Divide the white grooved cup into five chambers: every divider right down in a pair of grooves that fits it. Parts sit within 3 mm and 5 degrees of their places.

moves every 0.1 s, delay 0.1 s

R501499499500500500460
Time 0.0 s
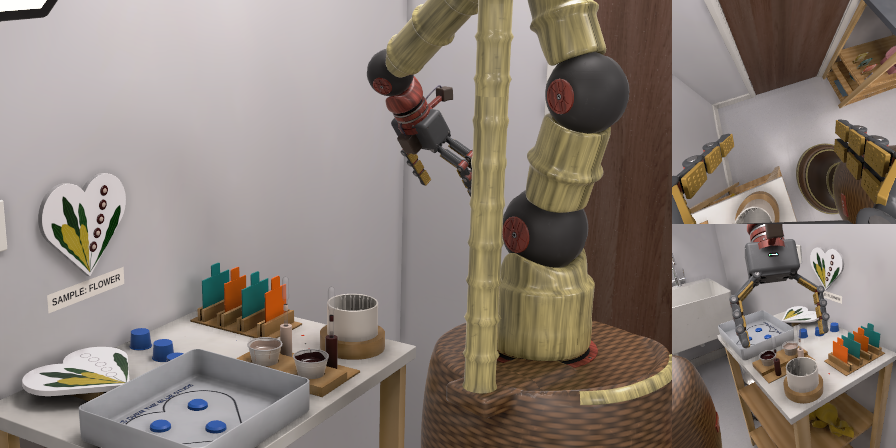C516 R556626736546583532563495422132e574512642

R497500500500500500460
R492501501501499500460
R480504502501498500500
R467508503502496499460
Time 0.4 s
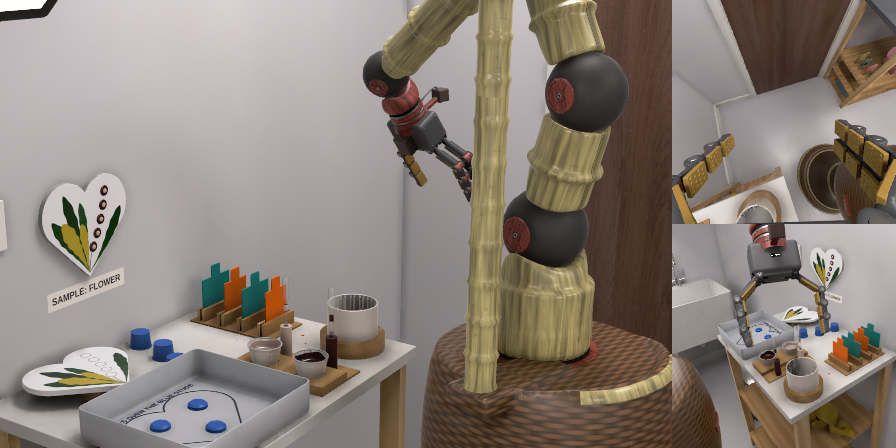C516 R553626736546582533563496423128e573512643

R457511505502495499460
R452513505502494499460
R450513506503494499460
R450513505503494500460
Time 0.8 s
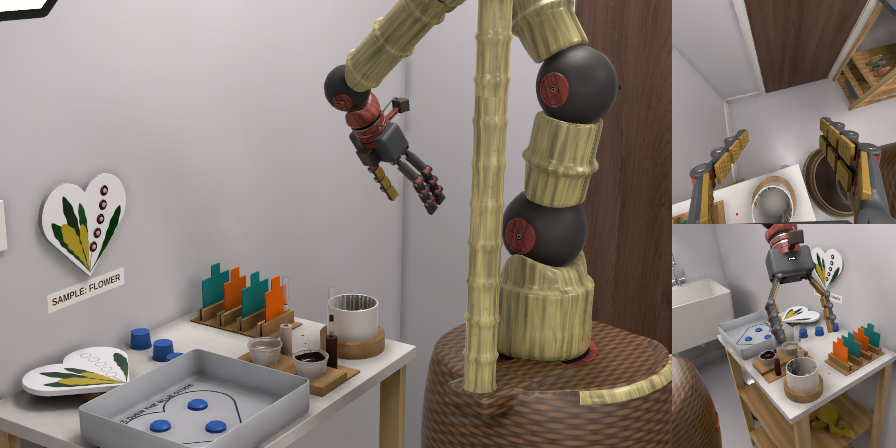C516 R531632739546580540569496428090e560516653

R450513505503494500460
R450512506503494500464
R450513506503494500500
R450513506502494500500
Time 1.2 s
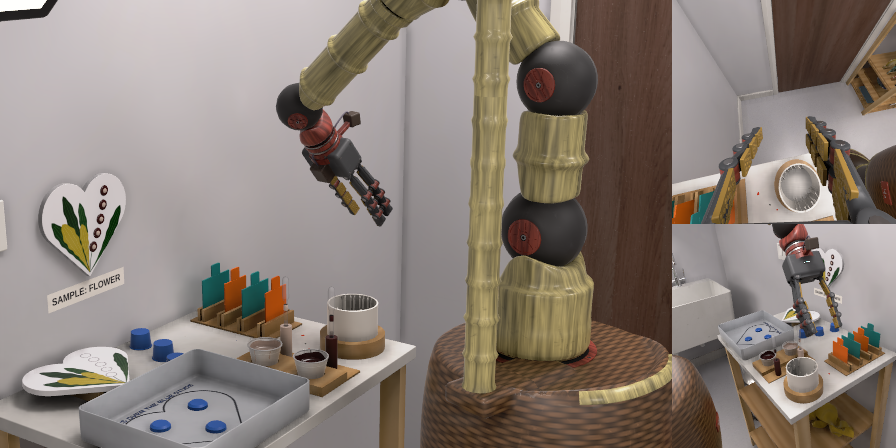C516 R509638741543577546575498433054e546521659

R450513506502494500500
R450512507503494500500
R450512506503494500500
R450512506503494500500
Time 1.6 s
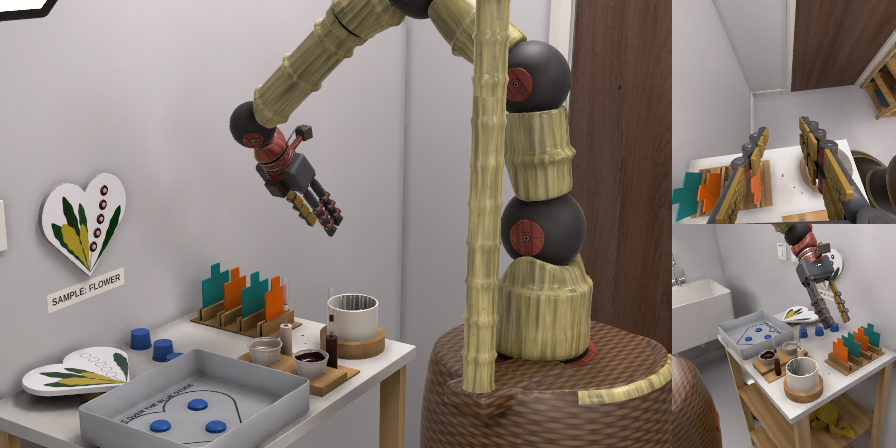C516 R487644744541575552580499439045e531529664

R454511506503494500500
R461510505502495500500
R472507504502496500500
R482503503501497500500
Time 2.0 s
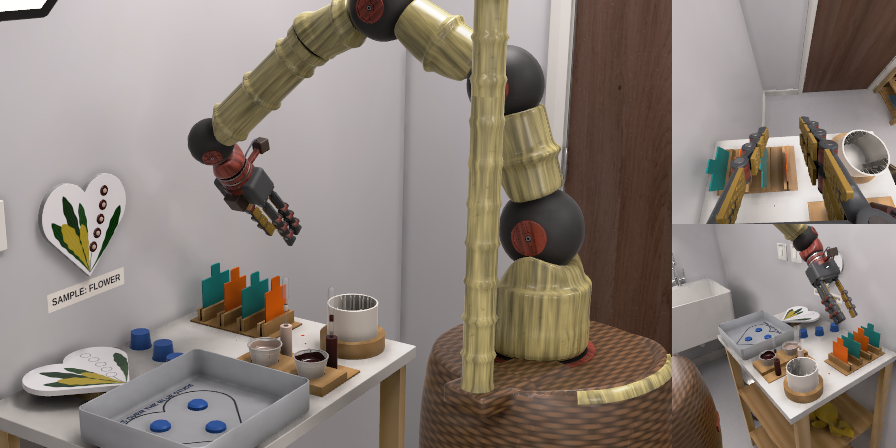C516 R469649746538573557583499445045e519537666

R492500502
hold
hold
hold
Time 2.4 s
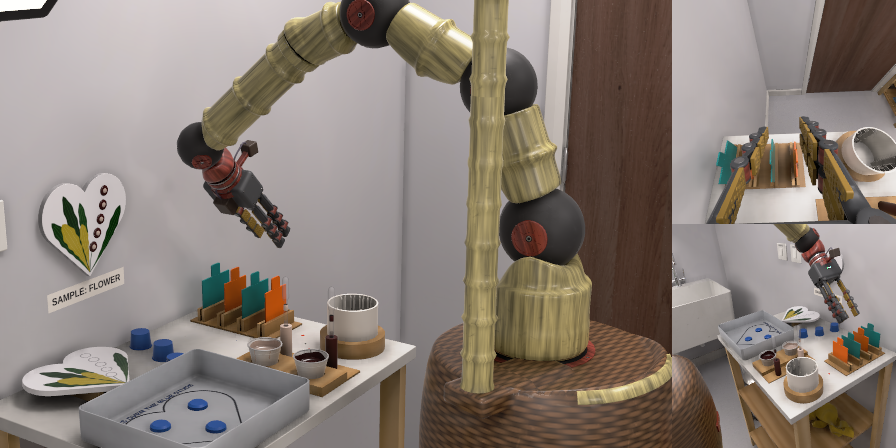C516 R467650746538573558584499446045e517538667

hold
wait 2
R502497500
hold
hold
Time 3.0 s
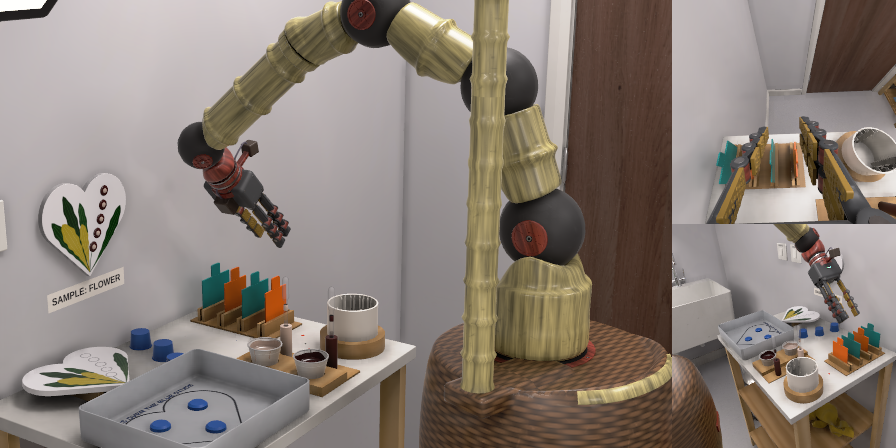C516 R467649747537573558584500446045e517538667

R502498499
hold
R502499499500500500485
R503503497
R504509494
R506519490501500501500
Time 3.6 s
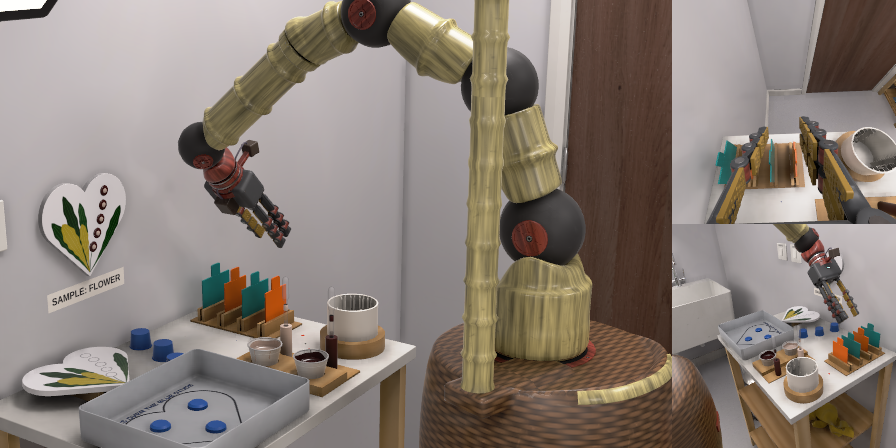C516 R468651746538573558584499446044e517539666

R507527487501500501475
R507531487
R504529491
R503525496
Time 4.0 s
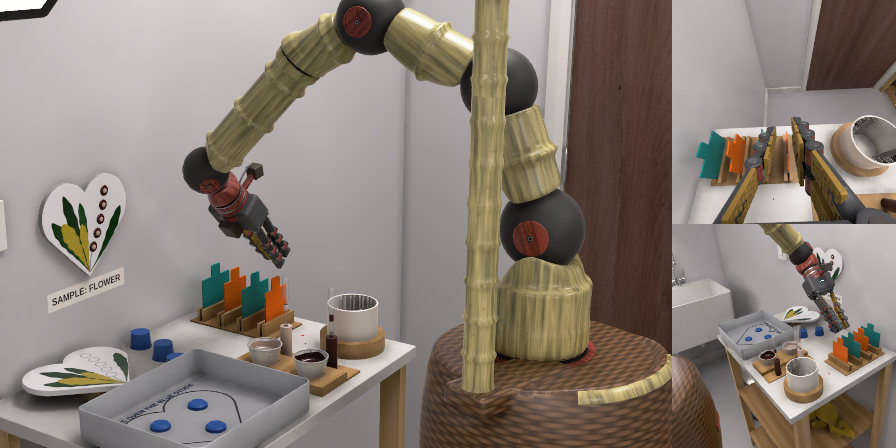C516 R469662741537572558584501446017e514543666

R503520499499500500495
R502512500
R502506500
R502502499
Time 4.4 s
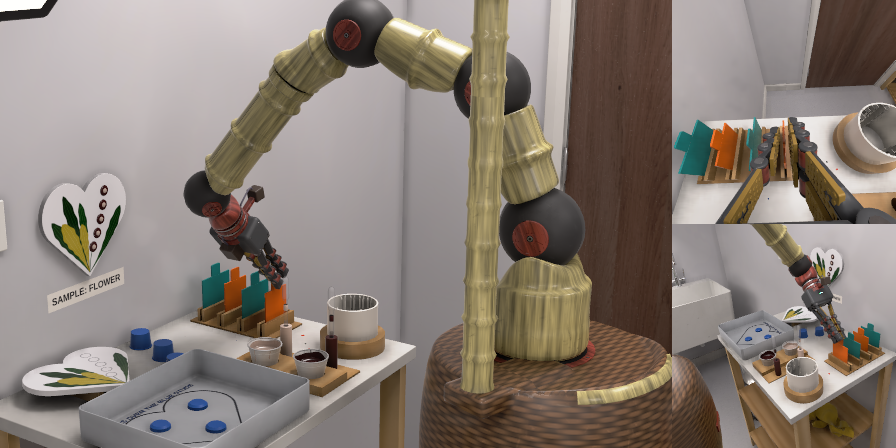C516 R470670741537572558584500446012e511547668

hold
hold
R501498500500500500488
hold
hold
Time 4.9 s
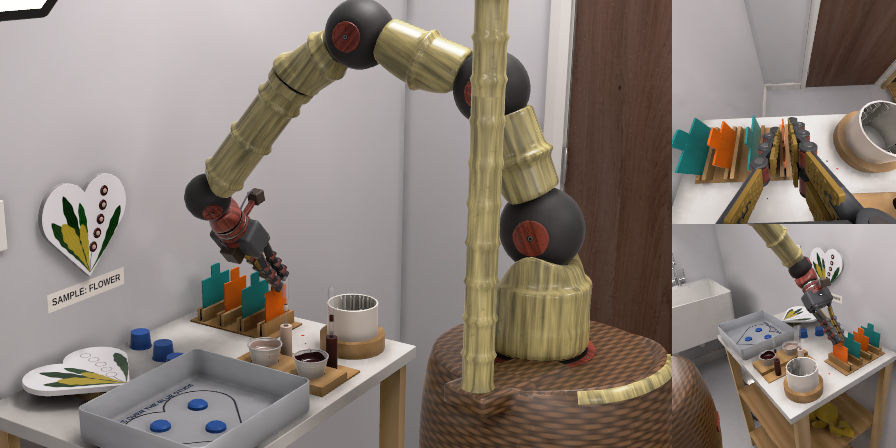C516 R470671740537572558584500446012e511547668

hold
hold
hold
hold
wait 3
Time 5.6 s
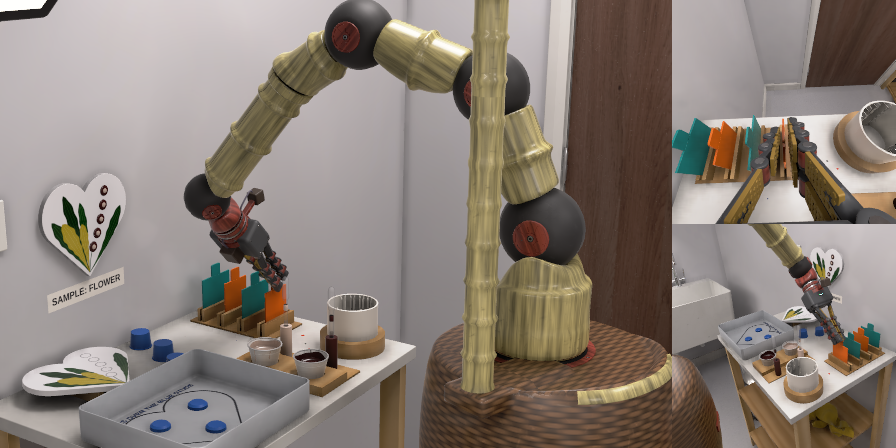C516 R470671740537572558584500446006e511547668

hold
hold
hold
hold
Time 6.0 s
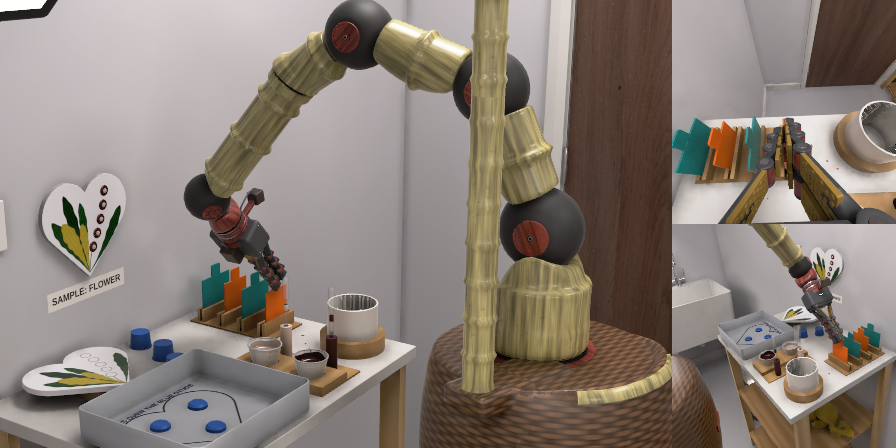C516 R470671740537572558584500446002e511547668

R502491500
R502482500
R501468500
R502456499
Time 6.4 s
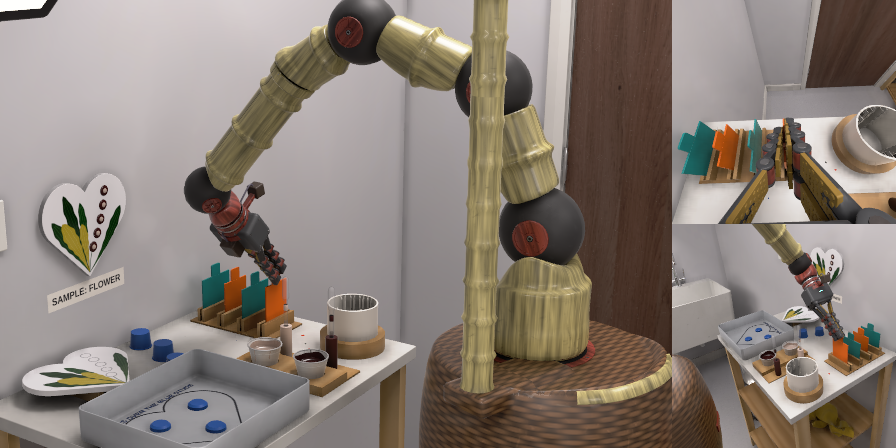C516 R470664740537572558584500446002e514543666

R508450495500498500500
R517453490500495500500
R529463483501491500500
R540475477500488500500
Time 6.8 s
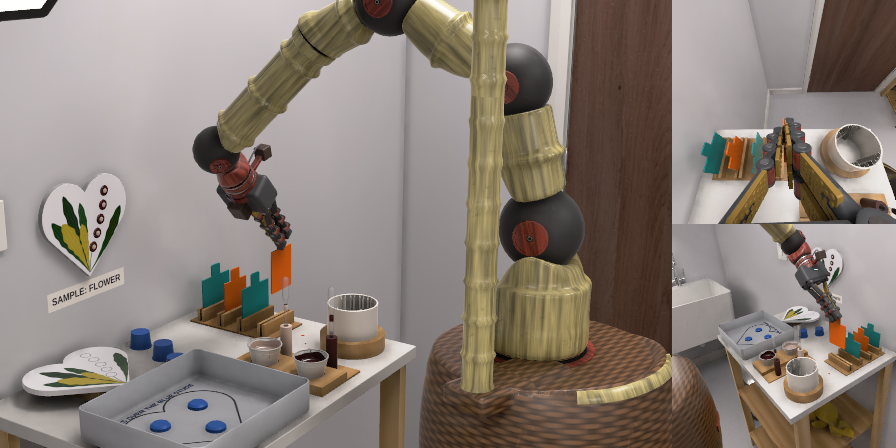C516 R476646736532572561588501453002e528530659

R547488474500486499500
R547496473500486499500
R542503475499487499500
R535506480499489500500
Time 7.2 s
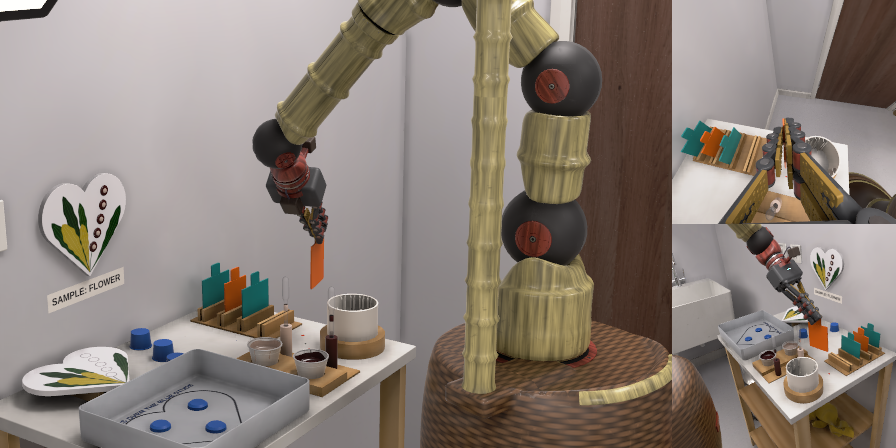C516 R495644725519572567596501472002e549520648

R524508487499493500500
R514507492499496499500
R506504497
R502501499500500500500
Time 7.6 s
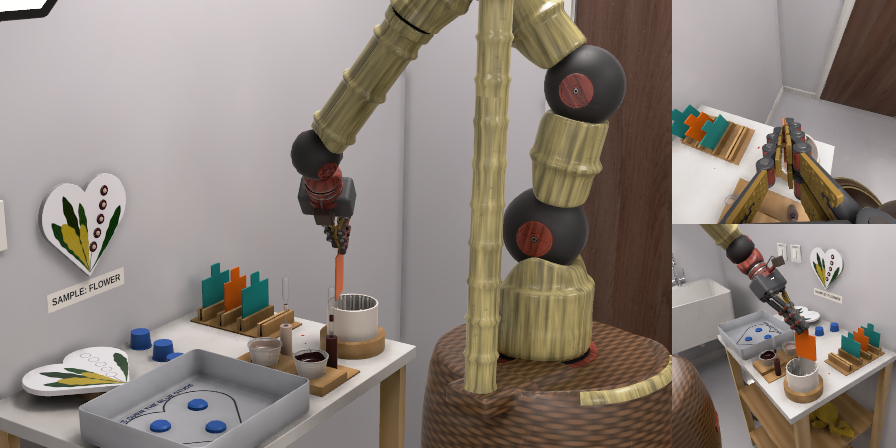C516 R502647721514572567598500480002e555519645

hold
hold
hold
R502498500
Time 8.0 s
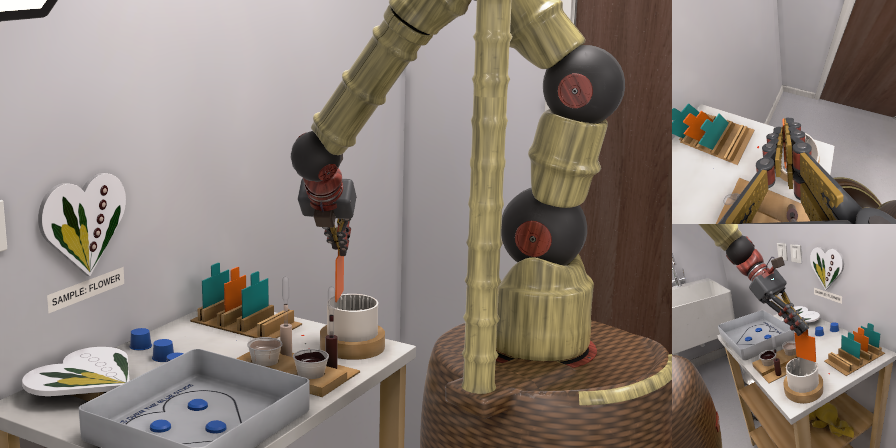C516 R502647721514572568598500479002e555519645

R501499500
R501502500
R502504500
R502505500
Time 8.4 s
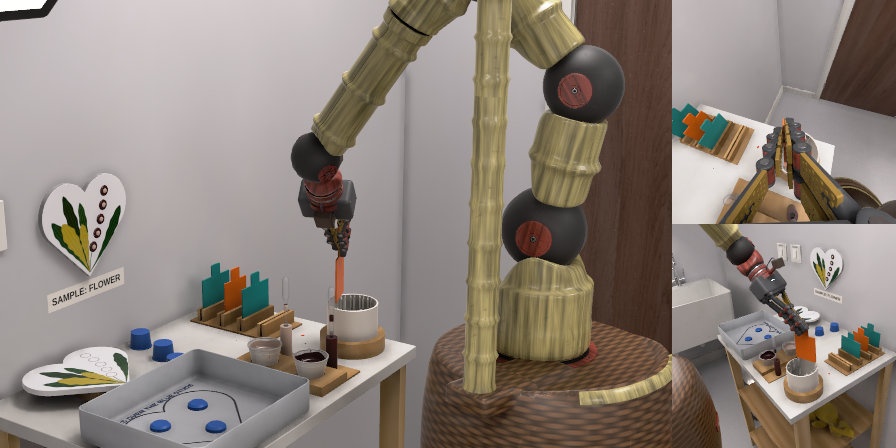C516 R502648721514572568598500479002e554520646

R502506500
R501508500
R501511500
R501515500
